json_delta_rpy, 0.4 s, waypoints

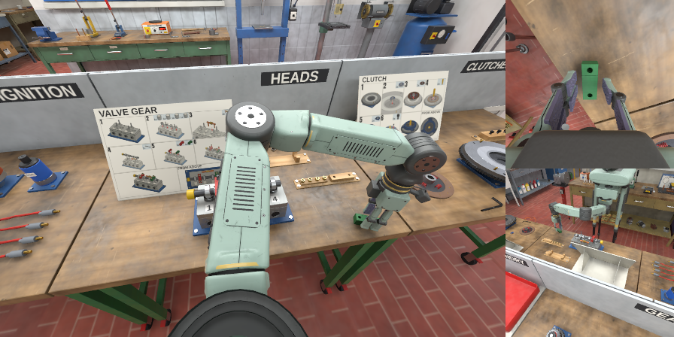R 489 -414 36, 0 0 -100, 90 -44 0, 44. Base. Head -10 44. Camera 237 -14 544, 71 -12 -69, -17 -98 0

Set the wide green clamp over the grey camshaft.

{"arm": {"position": {"x": 0.1, "y": 0.2, "z": 0.5}, "rotation": {"roll": 0.0, "pitch": 0.0, "yaw": -0.2}, "grip": 0.03}, "base": {"forward": 0.4, "left": 0.1, "turn_left": 0.0}, "head": {"pan": 0.1, "tilt": -0.1}}
